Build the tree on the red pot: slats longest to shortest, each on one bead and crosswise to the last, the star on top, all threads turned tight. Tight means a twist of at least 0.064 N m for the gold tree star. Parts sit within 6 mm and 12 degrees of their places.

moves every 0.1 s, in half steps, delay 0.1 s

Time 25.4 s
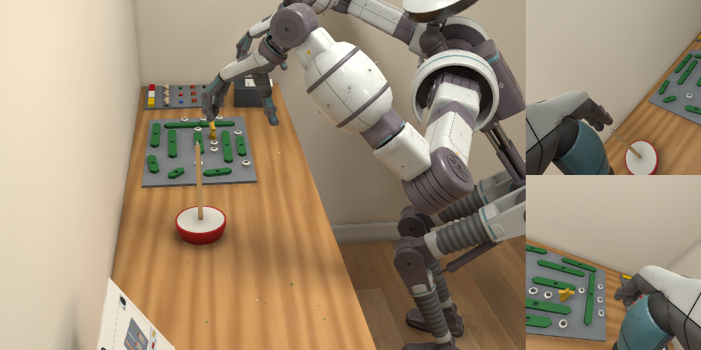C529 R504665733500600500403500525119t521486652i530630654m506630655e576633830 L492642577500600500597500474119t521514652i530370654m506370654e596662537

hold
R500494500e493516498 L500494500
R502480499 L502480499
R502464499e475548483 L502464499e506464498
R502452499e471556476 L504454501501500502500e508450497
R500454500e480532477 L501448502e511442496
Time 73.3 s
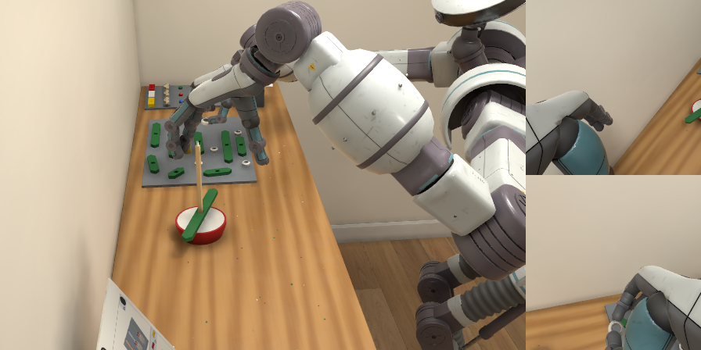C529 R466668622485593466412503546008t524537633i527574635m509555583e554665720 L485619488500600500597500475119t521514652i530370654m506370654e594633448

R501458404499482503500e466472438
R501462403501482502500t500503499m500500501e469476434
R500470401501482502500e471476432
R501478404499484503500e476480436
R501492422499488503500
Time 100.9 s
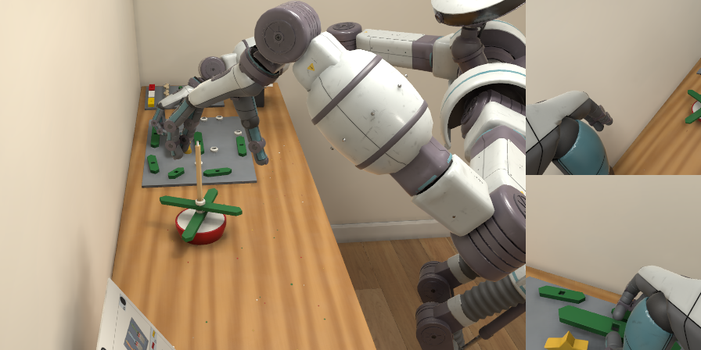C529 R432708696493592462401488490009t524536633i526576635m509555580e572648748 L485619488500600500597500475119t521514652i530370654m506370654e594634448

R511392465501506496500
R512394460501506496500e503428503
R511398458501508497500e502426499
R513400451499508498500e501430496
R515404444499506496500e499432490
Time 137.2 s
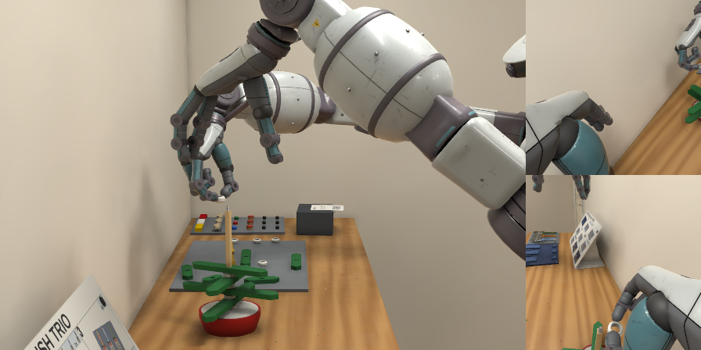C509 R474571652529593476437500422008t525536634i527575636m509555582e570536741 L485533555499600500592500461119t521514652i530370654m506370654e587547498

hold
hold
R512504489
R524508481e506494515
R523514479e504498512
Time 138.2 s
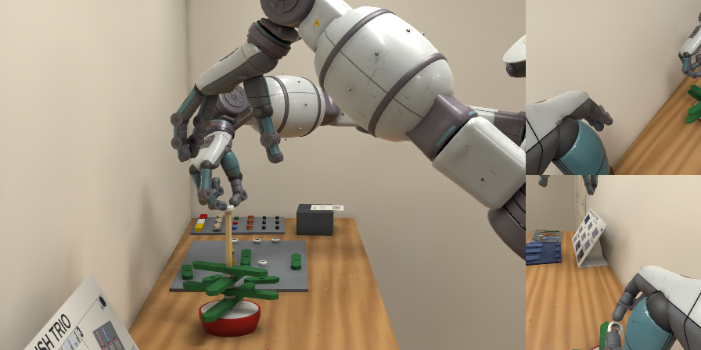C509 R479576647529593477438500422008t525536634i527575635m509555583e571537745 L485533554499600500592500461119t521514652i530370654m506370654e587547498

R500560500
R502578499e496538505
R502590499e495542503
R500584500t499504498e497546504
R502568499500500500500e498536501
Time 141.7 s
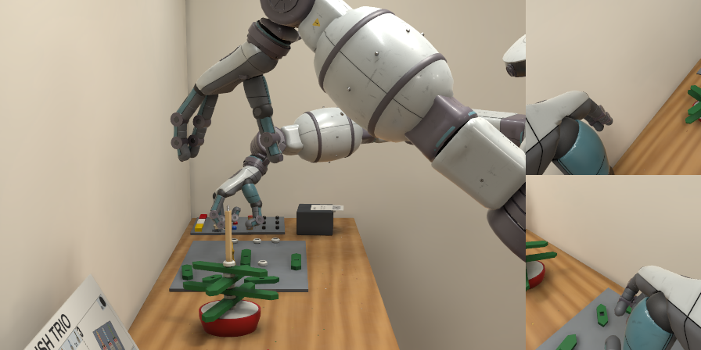C509 R482608741511593464405500470019t524530633i525586636m509554593e610549798 L485533555499600500592501461119t521514652i530370654m506370654e586548498

R510534601502522499500
R511546596502522499500e535516525
R509556588500524500500e532518522
R508562577501522502500e527520517
R507560553501516502500e519518510
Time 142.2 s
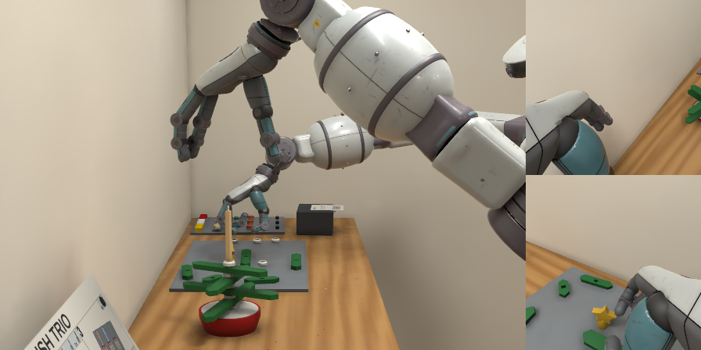C509 R485619767504593462400501491019t524530633i525586636m509554593e620553806 L485533555499600500592500461119t521514652i530370654m506370654e587547498

R505550531501512502500
R502532512502506499500
hold
hold
hold
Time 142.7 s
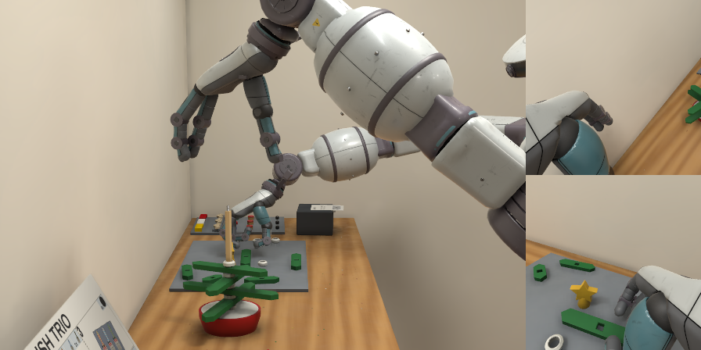C509 R486630775501593463400500500019t524530633i525586636m509554593e622556807 L485533554499600500592500461119t521514652i530370654m506370654e587547498

R495512482t500502500i500498500
R492524468501500502500t500505500i500495500
R494528467i501495500
R498524479501502502500i501495500
R501514488499502503500i501495500
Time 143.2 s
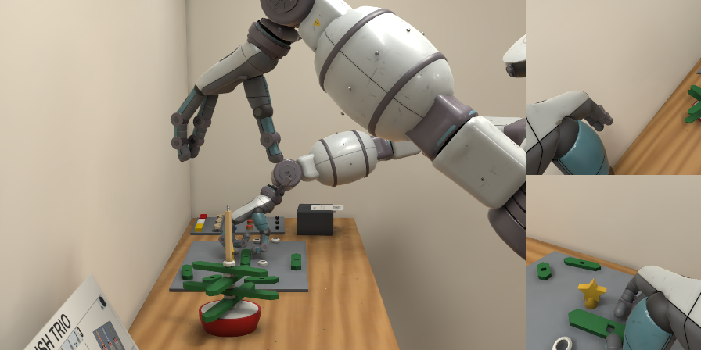C509 R485634770500593463400500500014t524534633i526582636m509554593e621558806 L485533554499600500592500461119t521514652i530370654m506370654e587547498

R501506497t500498500i500495500
Ri500499500
R500502500t501501499i500498498m500500498
Rt501506498i501496497m500499496
Rt501507498i501494497
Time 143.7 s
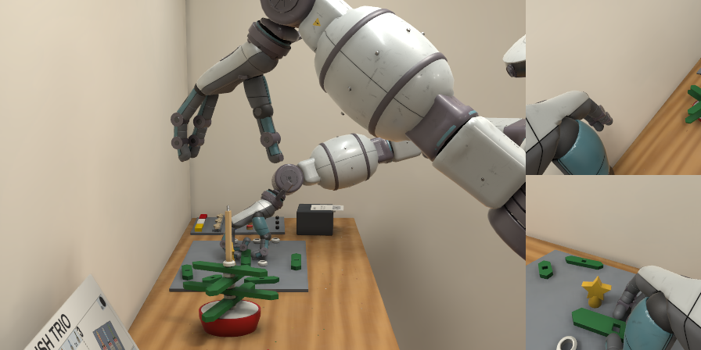C509 R485635769499593463400499500012t524534633i526578635m509554593e621559806 L485533554499600500592500461119t521514652i530370654m506370654e587547498

Rm500500496
R500496500t500506498i501493498m500500496
R500476500t500507498i501492498m500500496
R504454500m500500496e510466506
R527436500500502500500m500500496
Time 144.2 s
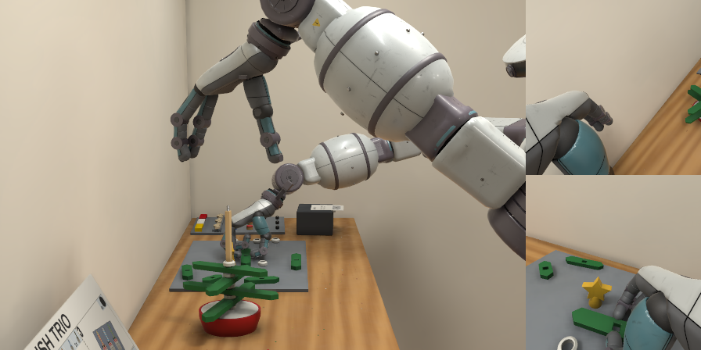C509 R485634769499593463400499500009t524536633i526577635m509554586e621558806 L485533555500600500592500461119t521514652i530370654m506370654e587547498

R548428493
R544426468500504500500m500500496
R527430439499506498500e515434503
R505438419501508497500
R490442411501508497500m500502498
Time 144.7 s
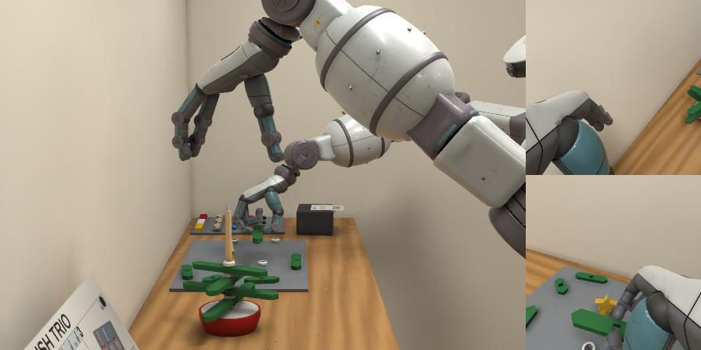C509 R493616762497593463400498504009t524536633i526576636m509554580e629543810 L486533555499600500592501461119t521514652i530370654m506370654e587547498

R487446410499506498500
R487444410500506500500e466444470
R488442412500506500500e467440467
R490440411500508500500e465442464
R489444409500508500500e464446460
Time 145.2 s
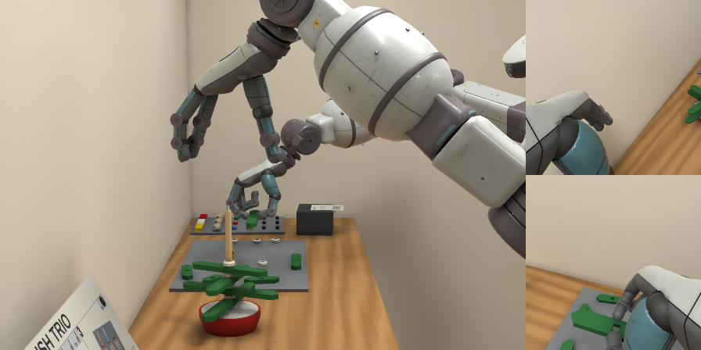C509 R490600738495593463401499511010t524536633i526576636m509556578e621528803 L485533555500600500592500461119t521514652i530370654m506370654e587547498

R487446410502506499500
R487444410500506500500
R488442412500508500500e464450453
R488444412500508500500e464448449
R487444410500508500500e463454445
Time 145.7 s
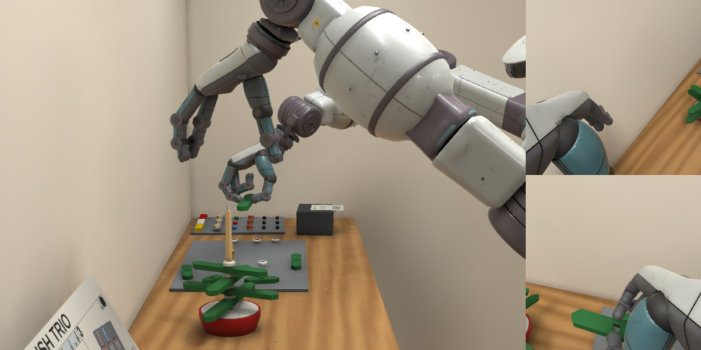C509 R486584711493593463402500519010t524536633i526576636m509556578e610512789 L485533555500600500592500461119t521514652i530370654m506370654e587547498

R488450407500508500500e462460443
R487450405500508500500e461458437
R486456404500508500500e461460433
R486462404500508500500e461464430
R487472401501508502500e460470426
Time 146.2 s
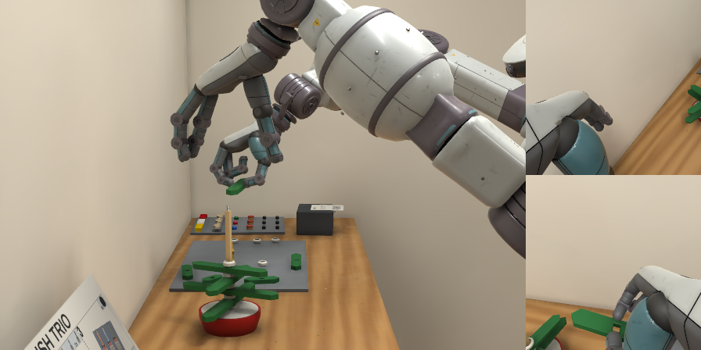C509 R483571686490593464403500526010t524536633i526576636m509556578e599501772 L485533555500600500592500461119t521514652i530370654m506370654e587547498

R487478396501508502500
R487494396500506500500e448510435
R486510404500506500500e448522439
R488522425500506500500
R493522447500504500500
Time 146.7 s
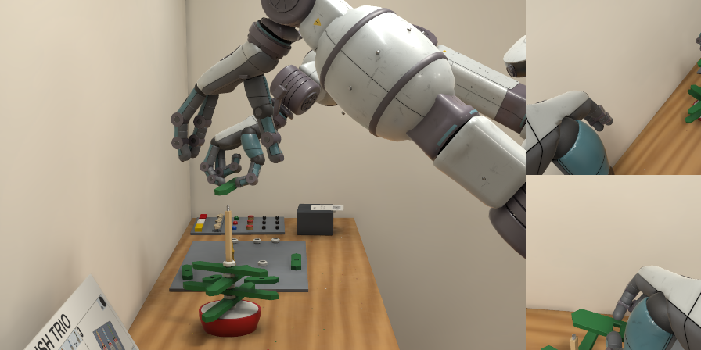C509 R479568662488593465405500532010t524536633i526576636m509556578e589501757 L485533554499600500592500461119t521514652i530370654m506370654e587547498

R498512474
hold
hold
hold
R502504483498502501500
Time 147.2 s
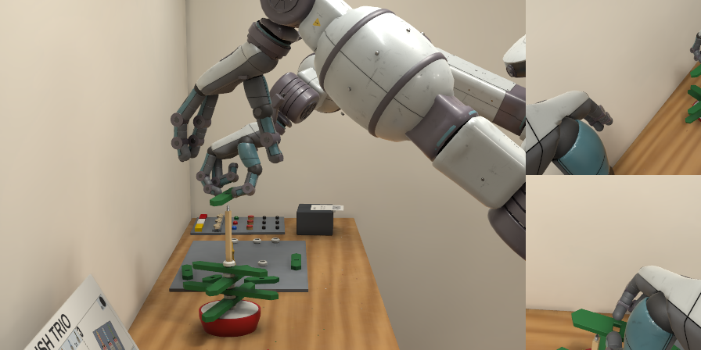C509 R479571655488593465406500533010t524536633i526576636m509556578e585503752 L485533555499600500592500461119t521514652i530370654m506370654e587547498

R506506468496504502500
R507512465496504502500e492498480
R504516473496504502500e492502484
R502520486e494506492
R501520497e495510498
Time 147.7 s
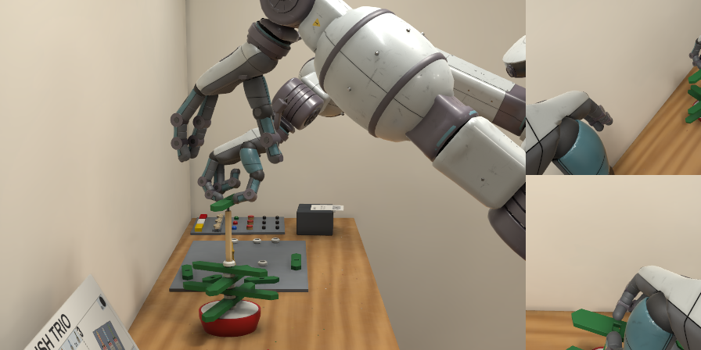C509 R479573648486592463407500536010t524536633i526576636m509556578e583503748 L485533554499600500592500461119t521514652i530370654m506370654e587547498

R501524502e496510502
R502532499e494514501
R502552499e488522499
R500572500e485534501
R500582500e484538499
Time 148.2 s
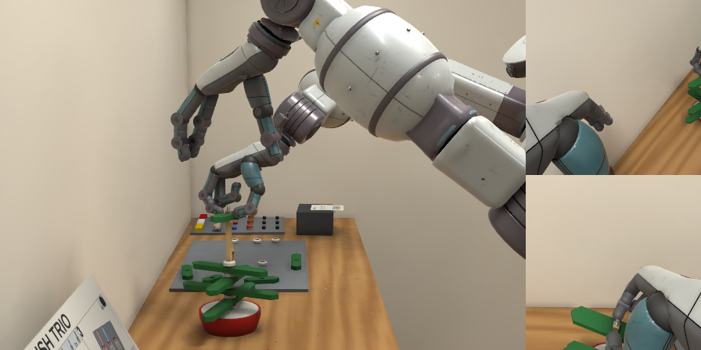C509 R480584648486592463407500536010t524536633i526577636m509556578e580508748 L485533554499600500592500461119t521514652i530370654m506370654e587547498

R501584502e483540498
R502564499e487534500
R502544499e491524500
R503522501
hold
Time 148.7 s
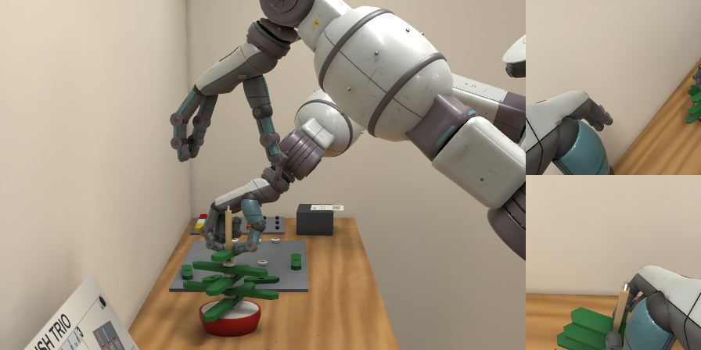C509 R479600648486592462407500536010t524536633i526577636m509556578e577515748 L485533555499600500592500461119t521514652i530370654m506370654e587547498

R500500500
hold
Rt500505498i501494497
R502502499t500502499i500498499
R502504499t500499500i500501500
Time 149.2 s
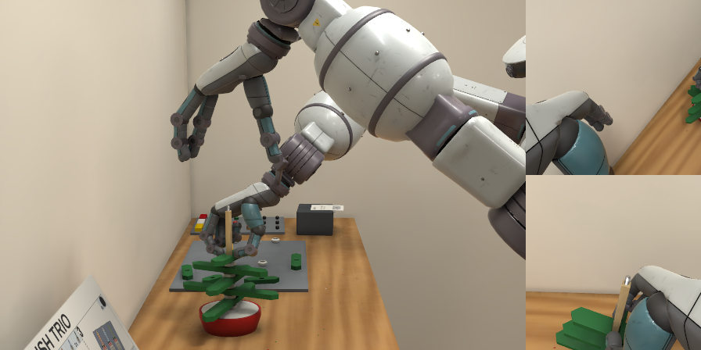C509 R479601648486592463407500536010t524536633i526577636m509556578e577516747 L485533554499600500592500461119t521514652i530370654m506370654e587547498

R502502499
R502496504t500498500i500501500
R507486521t500498500i500501500
R514480545t500497500i499503500e523486540
R514484574499498498500t500494500i499508499m500499504e535482559
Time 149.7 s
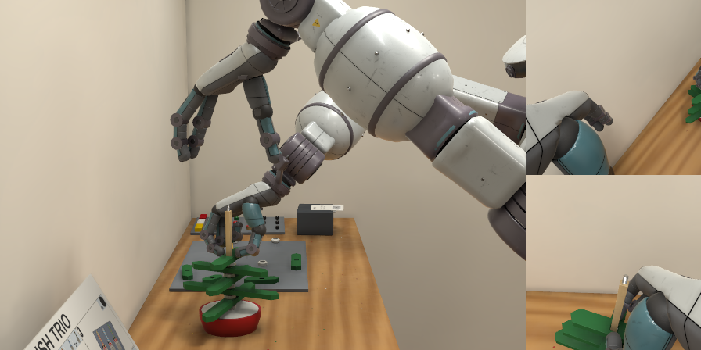C509 R481600650486592463407500536013t524534633i526579636m509556578e579515752 L485533554500600500592500461119t521514652i530370654m506370654e587547498

R509494595t500496500m500498508e541490571
R502506607499496498500t500499500m500498509e541504575
R498514609499494498500i500501500m500499509e541514575
R494516609m500500506e540516569
R495516608501496497500m500501504e541512562
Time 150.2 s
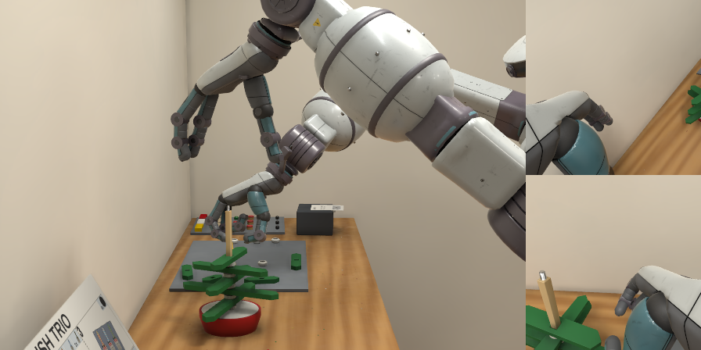C509 R482600674487592462406501533019t524530633i525586635m509554588e588515767 L485533555499600500592501461119t521514652i530370654m506370654e586548498

R495518608501494497500m500501502e542514559
R495516608e543514557
R495516608500496500500e541516553
R495518608502496499500e539520550
R495518608501496497500e537524546
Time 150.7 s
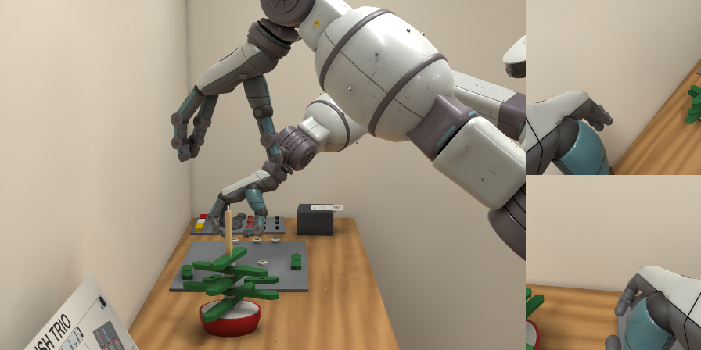C509 R481604703490592462404502530019t524531633i525586635m509555592e600519783 L485533554499600500592501461119t521514652i530370654m506370654e587547498

R497518607499494498500e538522543
R495518608e536522540
R495520608500496500500e534532539
R497520607501496497500e533538537
R495520608501496497500e531540534
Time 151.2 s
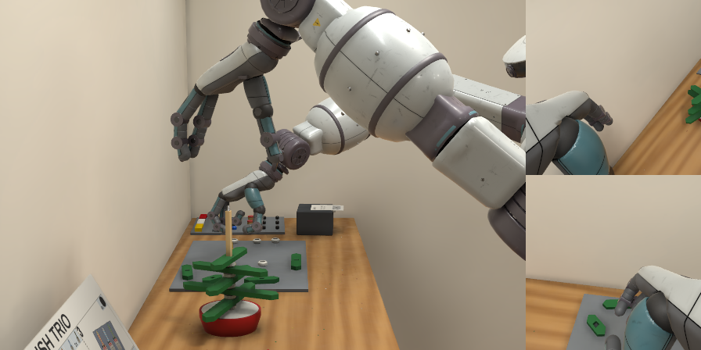C509 R480609732492592462403502525019t524531633i525586635m509555592e610526794 L485533554499600500592501461119t521514652i530370654m506370654e587547498

R494522607499496498500e526542529
R494520607500496500500
R496524606502496499500
R496524606502496499500
R494524607500496500500e509548513
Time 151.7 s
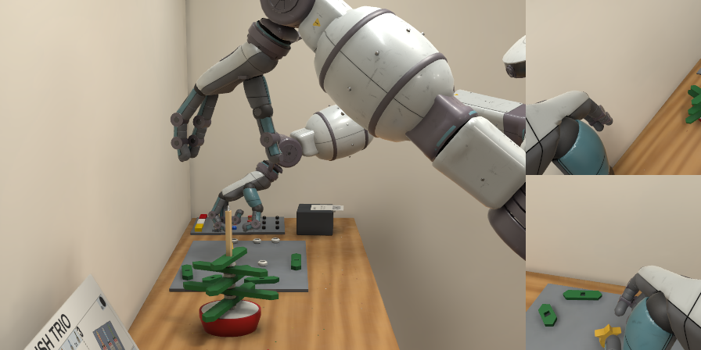C509 R479615764496592462402504521019t524531633i525586635m509555592e617541803 L485533554499600500592501461119t521514652i530370654m506370654e587547498

R496524606500496500500e505544509
R496524606500496500500e503548505
R496526606500496500500e496548500
R494526607500496500500e485544492
R493528605502496499500
